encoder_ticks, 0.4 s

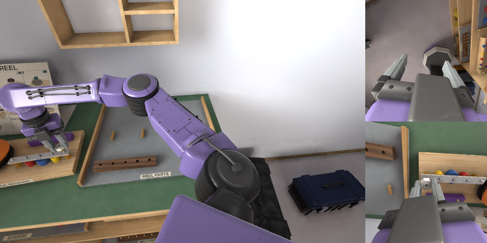R joints 99 34 77 62 -46 -105 -79, 636 -256 903, 0 0 -100, 66 75 0, 29. L joints 165 -12 -11 120 35 -57 -5, 428 276 949, 0 0 -100, 0 -100 0, 94. Torso joints 675. Base. Head -67 44. Camera 82 -75 1395, 28 -66 -70, -92 -39 0
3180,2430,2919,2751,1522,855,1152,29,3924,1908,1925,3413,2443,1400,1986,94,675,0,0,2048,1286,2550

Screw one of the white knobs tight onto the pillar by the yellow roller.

3172,2429,2917,2744,1516,864,1141,0,3924,1908,1925,3413,2443,1400,1985,94,675,0,0,2048,1288,2551
